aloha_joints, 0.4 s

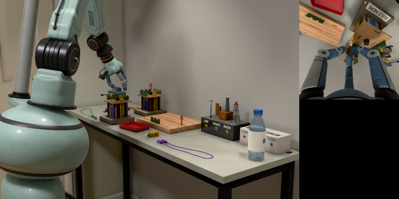R joints -46 17 125 -76 27 26, 367 280 859, 48 1 -88, 6 100 5, 18, tips 0 -18 146, 14 9 146, -14 9 146. Torso joints 189. Camera -487 -1235 1121, 54 82 -18, 83 -55 -1
[-0.797, 0.299, 2.186, -1.323, 0.479, 0.460, 0.13, 0.000, -0.018, 0.146, 0.014, 0.009, 0.146, -0.014, 0.009, 0.146, 0.189]

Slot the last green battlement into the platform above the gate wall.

[-0.673, 0.301, 2.146, -1.014, 0.401, 0.345, 0.13, 0.000, -0.018, 0.146, 0.013, 0.008, 0.146, -0.015, 0.009, 0.146, 0.189]
